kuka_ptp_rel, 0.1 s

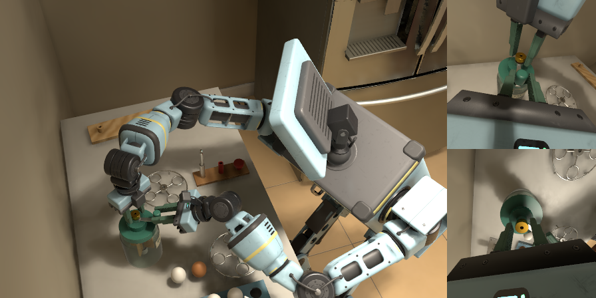R joints 147 32 -102 62 -72 100 109, 632 -281 205, 0 1 -100, -98 -18 0, 36. L joints 108 -7 -64 85 -148 59 38, 584 -238 202, 60 -69 -39, -75 -66 2, 26. Torso joints 303. Base. Camera 954 520 1372, -42 -53 -74, -77 64 -1

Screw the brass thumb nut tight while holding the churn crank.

R: PTP_REL {A1 -0.57, A2 0.03, A3 1.14, A4 -0.11, A5 -0.80, A6 0.61, A7 -12.25}
